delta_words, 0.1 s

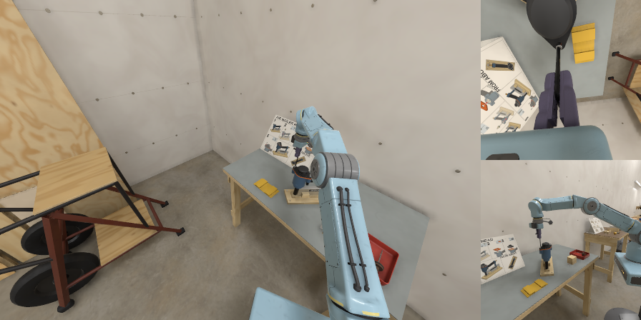R 287 485 646, 0 100 -1, -75 -1 -67, 4. Camera 1582, 0 63 78, 100 0 0

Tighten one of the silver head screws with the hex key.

R left 1 near 3 ccw 27 tipleft 1 close 4
